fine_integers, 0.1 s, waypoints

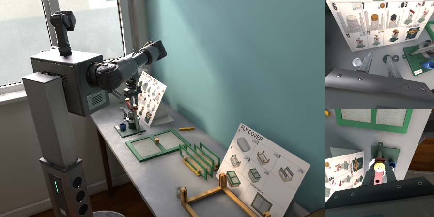R 456 -39 196, 0 0 -100, -99 17 0, 27. L 618 251 148, 39 -55 -74, -82 -58 0, 40. Base. Camera -925 -1328 1002, 72 56 -41, 58 -81 -7
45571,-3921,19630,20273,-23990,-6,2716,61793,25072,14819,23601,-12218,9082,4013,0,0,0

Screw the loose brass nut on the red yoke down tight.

45564,-3922,19631,20173,-24075,-4,4016,61822,25007,14851,23556,-12372,8981,4012,1,-1,-2
